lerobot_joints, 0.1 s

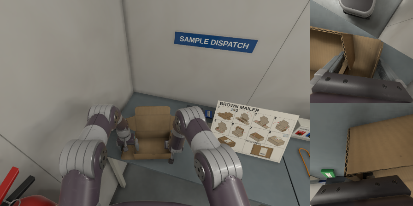R joints -17 62 20 92 16 -28 -3, 529 -74 26, 55 3 -84, -6 100 0, 14. L joints 1 57 30 68 9 27 -6, 486 185 20, -5 -7 -100, -6 100 -7, 94. Torso joints 773. Base. Camera 22 7 873, 72 3 -69, 4 -100 0
{"right_j1.pos": -16.9, "right_j2.pos": 62.0, "right_j3.pos": 19.9, "right_j4.pos": 92.4, "right_j5.pos": 16.0, "right_j6.pos": -27.6, "right_j7.pos": -3.0, "right_grip.pos": 14, "left_j1.pos": 1.4, "left_j2.pos": 57.2, "left_j3.pos": 30.0, "left_j4.pos": 68.4, "left_j5.pos": 8.9, "left_j6.pos": 27.5, "left_j7.pos": -5.9, "left_grip.pos": 100, "t1.pos": 773.1, "forward.pos": 0.0, "left.pos": 0.0, "turn_left.pos": 0.0}

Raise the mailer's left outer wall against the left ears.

{"right_j1.pos": -17.7, "right_j2.pos": 64.0, "right_j3.pos": 20.6, "right_j4.pos": 91.1, "right_j5.pos": 16.3, "right_j6.pos": -30.8, "right_j7.pos": -2.7, "right_grip.pos": 9, "left_j1.pos": 2.7, "left_j2.pos": 59.2, "left_j3.pos": 27.4, "left_j4.pos": 65.2, "left_j5.pos": 14.9, "left_j6.pos": 36.6, "left_j7.pos": -12.2, "left_grip.pos": 99, "t1.pos": 772.0, "forward.pos": 0.0, "left.pos": -0.2, "turn_left.pos": 0.0}
